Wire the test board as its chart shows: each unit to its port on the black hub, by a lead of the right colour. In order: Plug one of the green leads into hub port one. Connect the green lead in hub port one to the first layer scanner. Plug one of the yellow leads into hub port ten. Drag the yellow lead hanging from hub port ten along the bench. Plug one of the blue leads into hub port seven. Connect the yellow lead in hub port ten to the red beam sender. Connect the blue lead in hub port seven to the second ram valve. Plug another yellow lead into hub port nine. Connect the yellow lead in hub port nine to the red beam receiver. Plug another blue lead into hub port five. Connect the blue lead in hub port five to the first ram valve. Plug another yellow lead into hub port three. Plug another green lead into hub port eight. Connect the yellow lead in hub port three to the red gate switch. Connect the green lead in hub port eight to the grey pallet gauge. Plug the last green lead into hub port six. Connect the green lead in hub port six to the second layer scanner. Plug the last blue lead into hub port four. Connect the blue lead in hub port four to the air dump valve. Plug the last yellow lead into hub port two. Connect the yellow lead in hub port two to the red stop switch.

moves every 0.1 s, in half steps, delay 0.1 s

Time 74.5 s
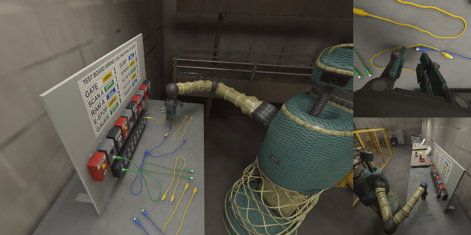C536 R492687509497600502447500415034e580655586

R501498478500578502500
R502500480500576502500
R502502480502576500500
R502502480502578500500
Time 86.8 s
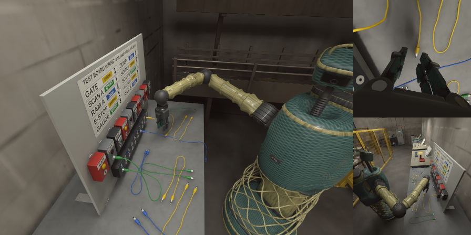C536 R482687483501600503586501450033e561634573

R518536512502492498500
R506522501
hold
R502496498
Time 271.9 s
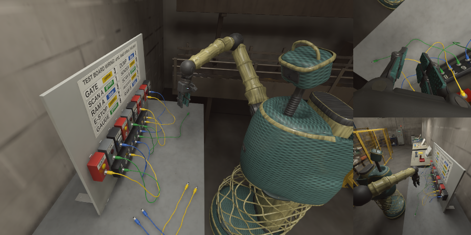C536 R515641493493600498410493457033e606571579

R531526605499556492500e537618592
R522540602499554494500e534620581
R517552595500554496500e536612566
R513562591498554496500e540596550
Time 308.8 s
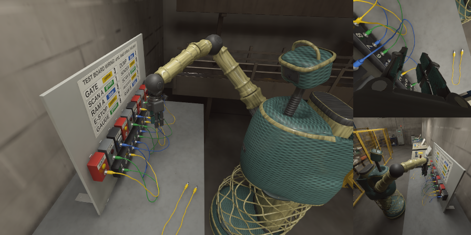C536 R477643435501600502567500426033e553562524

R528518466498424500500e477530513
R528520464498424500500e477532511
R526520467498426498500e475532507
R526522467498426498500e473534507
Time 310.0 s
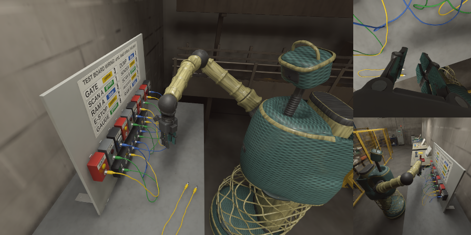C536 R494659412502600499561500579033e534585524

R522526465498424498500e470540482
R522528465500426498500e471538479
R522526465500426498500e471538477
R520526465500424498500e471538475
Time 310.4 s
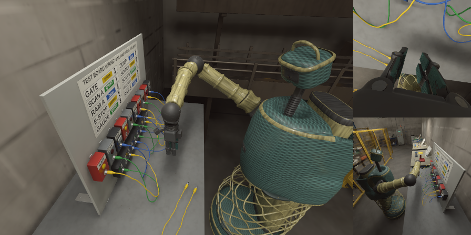C536 R499665405503600500507499600033e528594520

R520528467500424496500e473538473
R520528467500426498500e474536471
R520528465500426498500e476534469
R521530461500426498500e475536463
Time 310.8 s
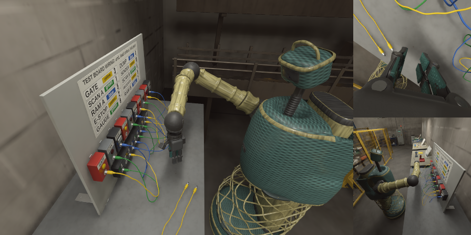C536 R503671397504600503451499587033e522602513

R525536457500426498500e475536457
R530546446500432500500e473538445
R536552433500442500500e474536433
R540558429502464500500e477532428
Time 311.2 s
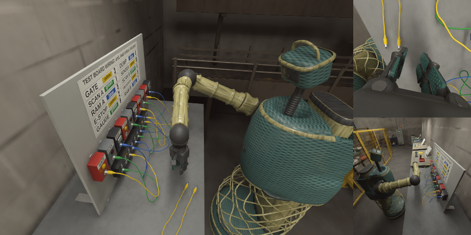C536 R510681385503600506414500551033e516610501

R538558435500486500500e483526429
R529548454e489524455
R515534478
R505518493
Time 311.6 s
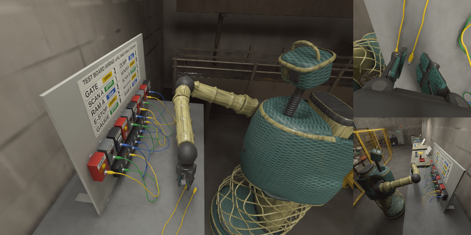C536 R516692375502600507411499545033e514615490

R502506498
hold
hold
R494518501500500500490
R490536501
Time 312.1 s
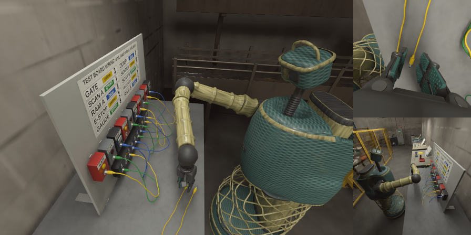C536 R516693375502600506411499546033e513616489

R494540501e494524497
R498534500500502500500e494524499
R502528500
R500520500
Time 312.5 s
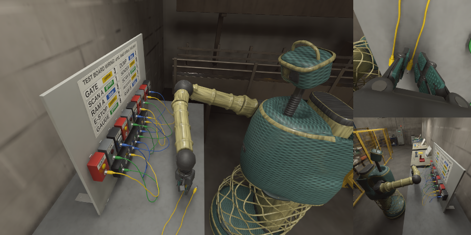C536 R515701375503600506411500546023e512620489

R500510500
R500504502500500500490
R500504502500500500490
R500504500500500500490
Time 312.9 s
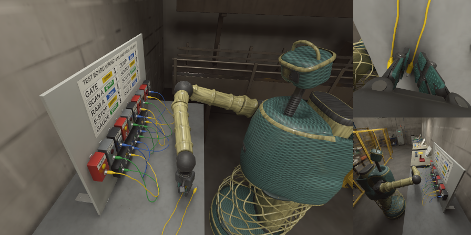C536 R515703375503600506411500546015e512620489

R500504500502500500493
R500504500502500500493
R500504500500500500494
hold
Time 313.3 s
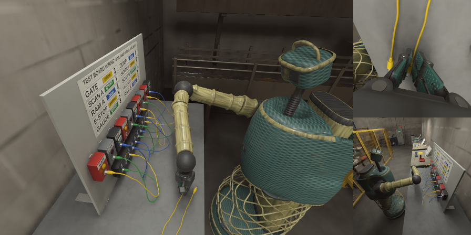C536 R515703375502600506411499546012e512620489

hold
hold
hold
R498486502
R497464506e505484507
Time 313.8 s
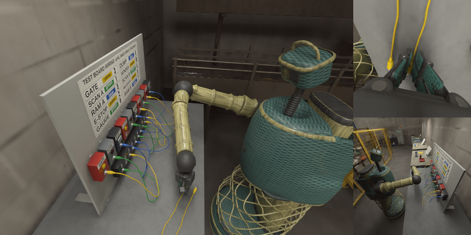C536 R515703375502600506411499546012e512620489

R492436517e509472523
R487416530500506498500e514460537
R479410545502528498500e520450550
R472416554502550500500e525448555
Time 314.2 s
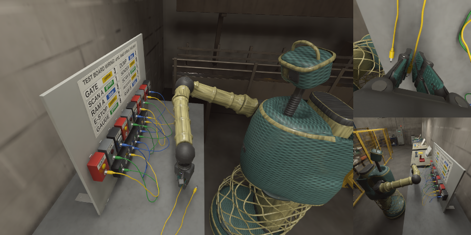C536 R512687380503600505414500551012e515611497

R470430554502564500500e525454555
R474446550502570500500e524460549
R475456545500572500500e526460545
R479460543500574500500e527460543
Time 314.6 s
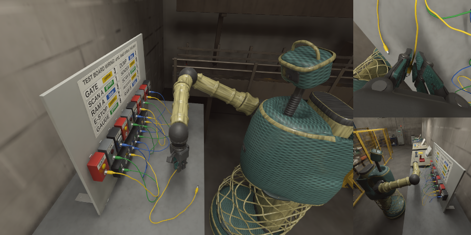C536 R506673392505600504449500586012e521602509

R485460544502574500500e529460543
R487460546502574500500e531460543
R489462546500574500500e536458544
R491462545500576500500e538458544
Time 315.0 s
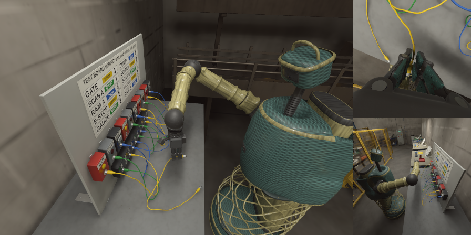C536 R503664402507600500504500600012e528592519

R495460543502574500500e539458540
R497460541502574500500e541456537
R501460540500574500500e545454535
R505460538500574500500e548450530
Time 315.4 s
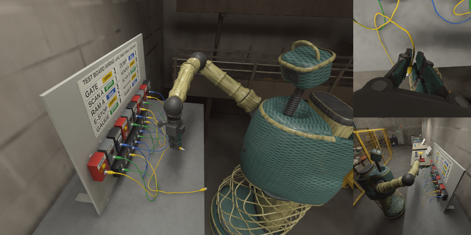C536 R502656411506600496558500581012e537583528

R506458534502576502500e549448522
R508456531504576502500e550444514
R509456527506574501500e553440506
R509454523508574501500e552440496
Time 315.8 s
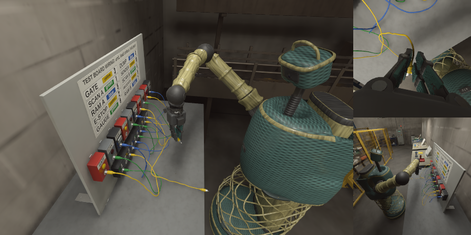C536 R503646419502600495593500536012e549570532

R510454519510574501500e553438486
R510454517510574501500e552438478
R512452513510574499500e549440470
R511452509512574497500e546442462
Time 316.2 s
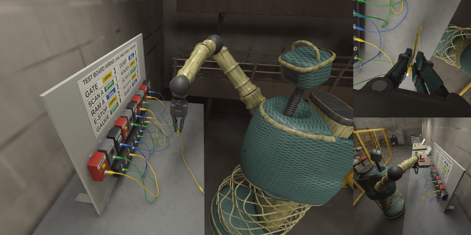C536 R506636423500600501598500479012e560557527

R508452503511574495500e541448457
R506452501511574493500e537454455
R506452499511574491500e533458454
R504452498511574489500e529462454
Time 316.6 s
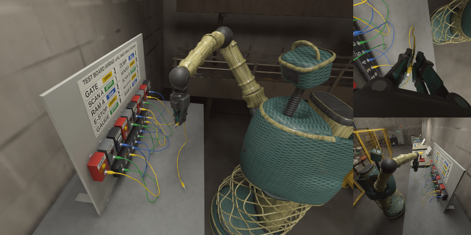C536 R508625424508599507571499429012e569547518

R502448496508572487500e527468454
R499446494508570485500e523474461
R495440495506566483500e516482466
R494434497504560481500e511486473
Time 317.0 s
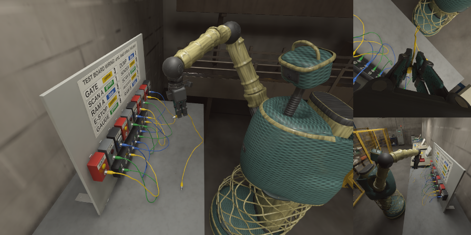C536 R508614423522597505523500403012e574541509

R492424501502546480500e504492479
R492416503501532478500e494500485
R493414507499518478500
R493414509498504480500
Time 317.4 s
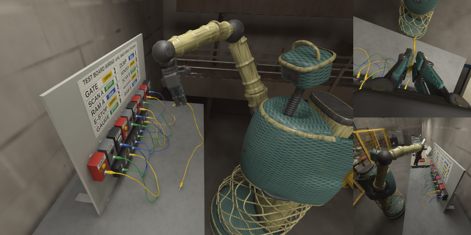C536 R506596424537593497490500400012e574540505

R497412510498498486500
R499414512501498492500
R502418520e502498496
R505426528500498498500e510494501
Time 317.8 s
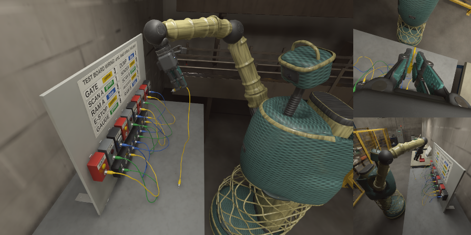C536 R506576427545589496489500401012e574539503

R507450539e540474483
R511474545e575454451
R512488535e570458445
R506494515e536480467
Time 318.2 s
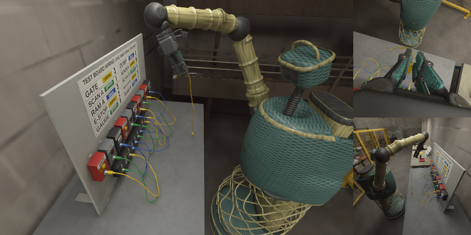C536 R508567435546589495489499401012e586532496

hold
R496504502
hold
hold
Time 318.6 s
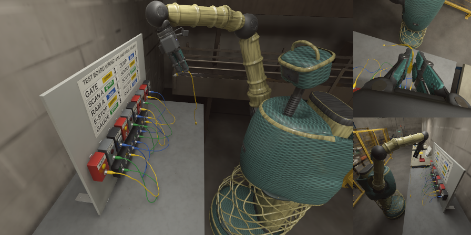C536 R508567437545589496490500400012e587531494

hold
hold
hold
R500500500
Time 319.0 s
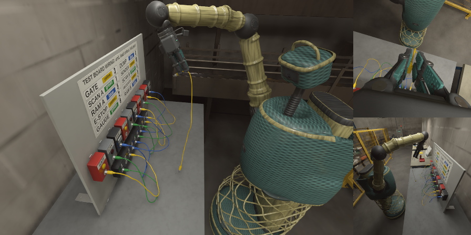C536 R508567436545589496490500400012e587531494

hold
hold
hold
hold
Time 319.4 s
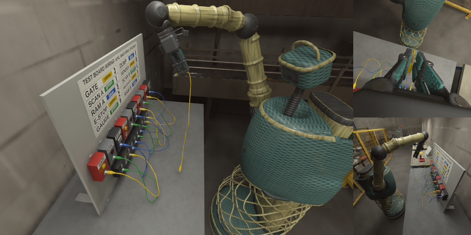C536 R508567437545589496490500400012e587531494

hold
hold
hold
hold
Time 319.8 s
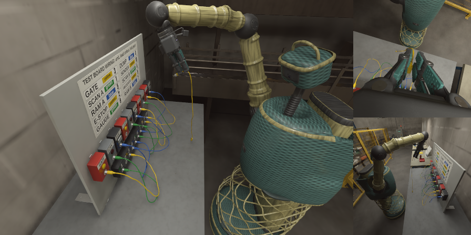C536 R508567437545589496490500400012e587531494

hold
hold
hold
hold
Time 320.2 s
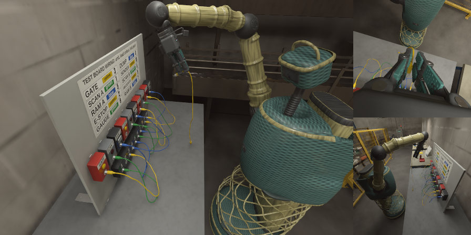C536 R508567437545589496490500400012e587531494

hold
hold
hold
hold
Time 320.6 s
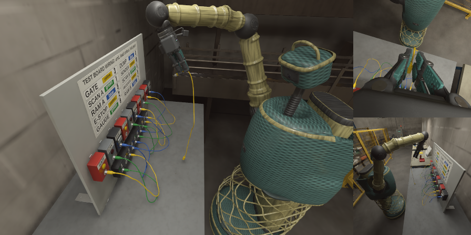C536 R508567437545589496490500400012e587531494

hold
hold
hold
hold
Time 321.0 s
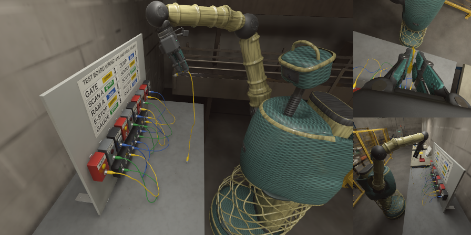C536 R508567437545589496490500400012e587531494

hold
hold
hold
hold
